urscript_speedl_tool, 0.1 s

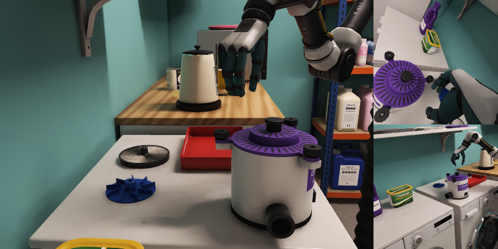R 117 119 664, 0 100 0, -67 0 -74, 40, tips 15 19 124, 24 74 125, 6 75 125, -10 40 66, -21 39 59. Base. Camera 354, -1 28 96, 100 3 0

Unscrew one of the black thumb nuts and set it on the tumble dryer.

speedl(in_tool([0.000, 0.000, 0.000, 0.00, 0.00, 0.00]), a=5)
rq_move(148)
set_thumb([0.000, 0.000, 0.000])
set_index([0.000, 0.000, 0.000])
set_middle([0.000, 0.000, 0.000])
set_ring([0.000, 0.000, 0.000])
set_little([0.000, 0.000, 0.000])
set_base([0.027, -0.057, 0.54])
